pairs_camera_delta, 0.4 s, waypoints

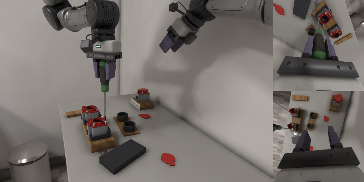R 120 -163 622, -51 55 66, 70 -19 69, 50. L -99 -54 536, -2 94 34, -91 -16 38, 29. Base. Camera 372, 4 -95 -30

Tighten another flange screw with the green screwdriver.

R: position x=+0 y=+0 z=+0 | L: position x=-1 y=+0 z=+0 rotation rx=+2.7 ry=-53.5 rz=-16.8 grip=-29 | base forward=+0 left=+0 turn_left=+0.0
